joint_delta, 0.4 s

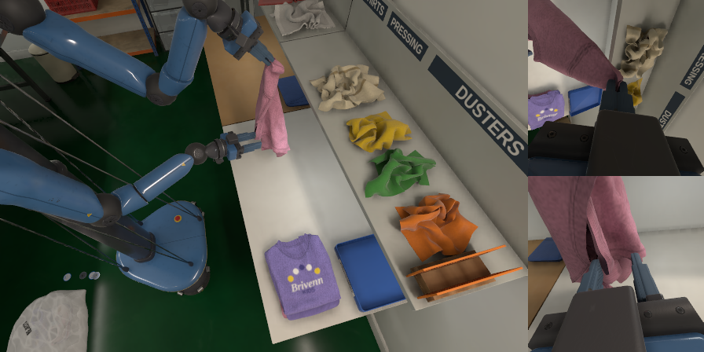R joints -30 4 88 -46 -22 48, 618 30 254, 94 24 -24, 24 -97 0, 42. L joints -19 46 104 -14 -110 102, 680 59 563, 67 1 -75, 75 4 67, 4. Torso joints 831. Base. Camera 547 -572 1002, 8 51 -86, 98 -21 -3

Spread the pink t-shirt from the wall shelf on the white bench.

R503531454478512524500 L499500501499500501496 B500500500
